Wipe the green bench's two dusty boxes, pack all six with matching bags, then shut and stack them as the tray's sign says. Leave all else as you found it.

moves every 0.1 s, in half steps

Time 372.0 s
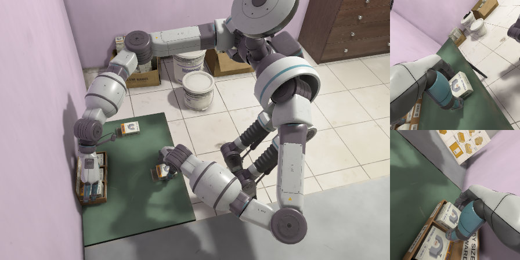C548 R400794432476597495518500402075t522510653i530606655m506606655e443715562 L476804462476597494526500403062t522484653i530401654m506401654e583756374

Rt500501500
hold
hold
hold
R502470510t500498500i500502500m500502500
R506442523
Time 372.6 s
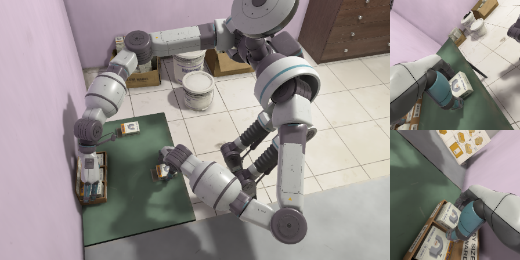C548 R400793432476597495518500402075t522511653i530606655m506606655e443714563 L476804462477597494526500403062t522484653i530401654m506401654e583756374

R514438554e490454567
R526462583500498498500e491460591
R529482600
R532494606502496498500
R532502606e505486611
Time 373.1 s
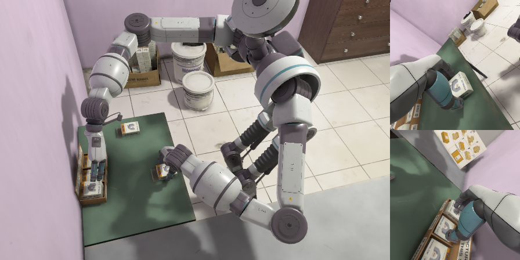C548 R406783452476597495520499402078t521509653i530607655m506607655e441705586 L476804462476597494525500403062t522484653i530401654m506401654e583756374

R532502606e508486606 L500494498
R534500606500498498500e514488609 L498466500
R534502607e518494605 L488436502
R532500608502496498500e524494605 L452426507498500502500
R532506608e527500603 L419448513498502502500
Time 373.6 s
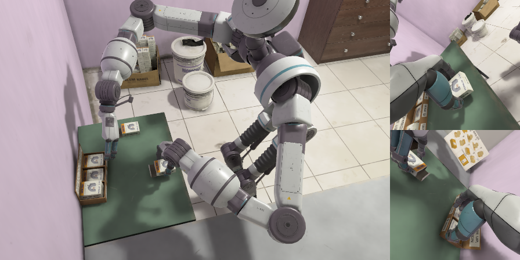C548 R415783478476597494522500402078t522509653i530607655m506607655e445702613 L473794463476597494525500403062t522484653i530401654m506401654e578755374

R530500604e534496604 L393460514499504504500
R530502606500498498500e537498599 L387470515499504504500
R532500606 L387468515499504504500
R534500606502496498500 L391468516499504504500
R532498606 L389466517497504507500
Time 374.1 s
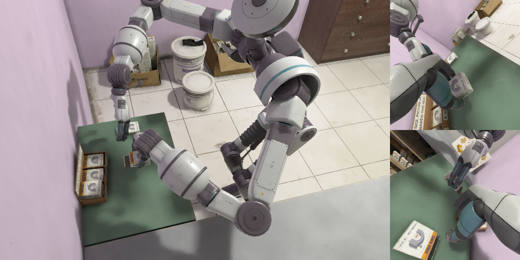C548 R423783505476597493524499403078t522509653i530607655m506607655e455702639 L445785466473596494522500402062t522484653i530401654m506401654e552759383

R531504602e554502592 L389470517497504507500e404490542
R526518583500498500500e546504571 L389472517499504504500e407484544
R517528558 L389468515499504504500
R508526529 L389470515499504506500
R502512510502500498500 L389472515497504507500
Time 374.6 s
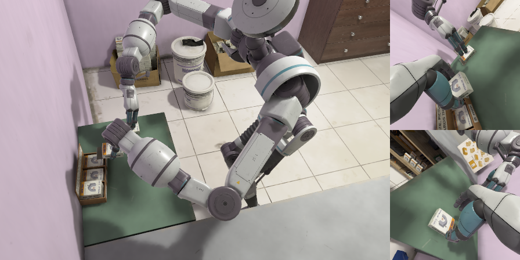C548 R428787523476597493525499403078t522509653i530607655m506607655e465704655 L417777471469595495518500402062t522484653i530401654m506401654e528755396

L401474513
L419478511499502504500
L454488507499502504500
L484494503
hold
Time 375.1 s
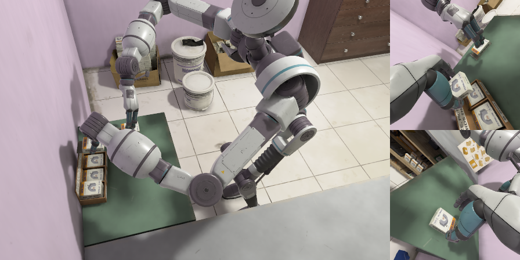C548 R428787523477597494525500403078t522509653i530607655m506607655e465704655 L399773473467594495515500401062t522484653i530401654m506401654e514751405

L502500498
hold
hold
hold
R500534500 L495518497502502498500
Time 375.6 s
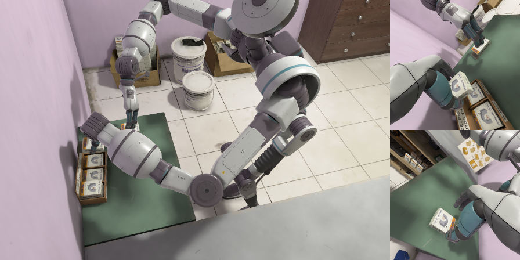C548 R428787523477597494525500403078t522509653i530607655m506607655e465704655 L400773473466594494516500401062t522484653i530401654m506401654e515751405

R498566500 L489536496501504494500
R498580502e492528487 L485550497502502489500
R496562501t500501500i500499500m500498500 L482548499502500489500
R500536500t500505500i500495500m500495500 L486550499500500490500
Rt500508500i500492500m500492500 L489550498500500492500t499486499i499508500m501505500
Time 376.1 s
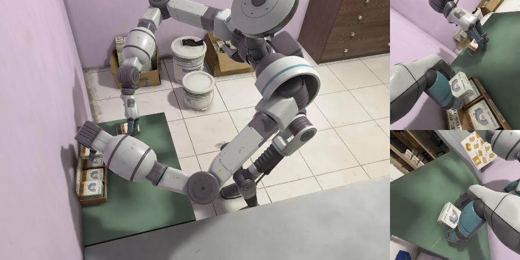C548 R428802523477597494525500403075t522510653i530606655m506605655e463710652 L396784472473596496514500401062t522484653i530402654m506401654e512754409

Rt500511500i500490500m500490500 L494548499e496510511
Rt500499500i500499500m500499500 L498548498500500498500e503512506
Rt500503500i500499500m500500499 L498542498e505512503
Rt500509499i500496499m500499499 L498534498
Rt500513499i500493499m500497499 L492518500
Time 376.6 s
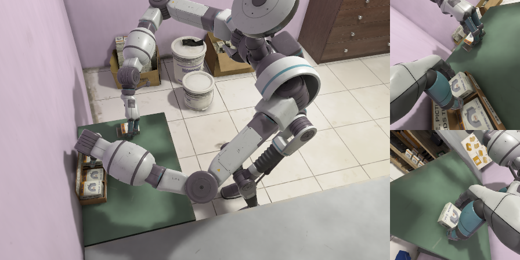C548 R428802523477597494525500403065t522515653i530600655m506601654e463710652 L396795472476597496514500401062t521484653i529401655m506401655e512757411

Rm500496500 L487506498
Rt501513499i500491500m500493500
L496500499t501490499i500506499m500505499
Ri500491499 L498500500t500497500i500502500m500502500
Lt499500500i500499500m500499500
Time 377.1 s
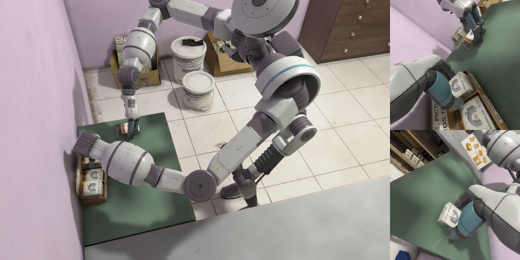C548 R428802523477597494525500403062t522516653i530599655m506599655e463710652 L394796472476597496514500401063t522484653i529401655m506401655e511757413

Lt499500500
Lt499500500i500499500m500499500
Lt499501500i500499500m500499500
Lt499503500i500497500m500497500
Lt500505500i500494500m500495500
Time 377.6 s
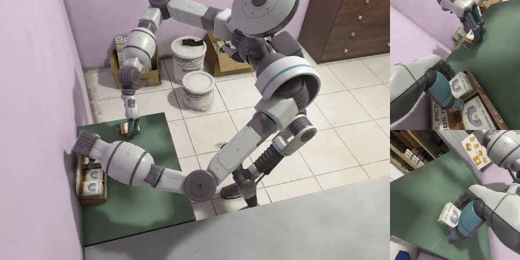C548 R428802523477597494525500403062t522516653i530599654m506599655e463710652 L394796472476597496514500401068t521487654i529399655m506398655e511757413

Lt500504500
Lt500501500i500498500
hold
hold
hold
L509468494
